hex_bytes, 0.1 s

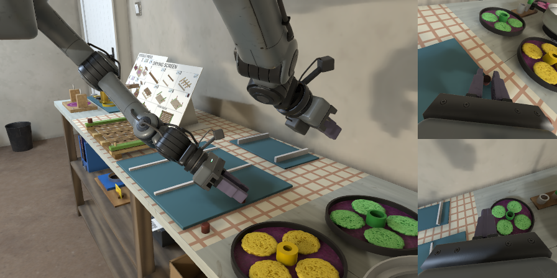R 263 208 638, 74 57 36, 43 0 -90, 0. L 80 386 689, 81 56 -17, -20 0 -98, 22. Base. Camera 418, 0 33 94, 100 0 0

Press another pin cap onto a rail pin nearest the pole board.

800800800800800800FFF800800800800800800FFF800800800
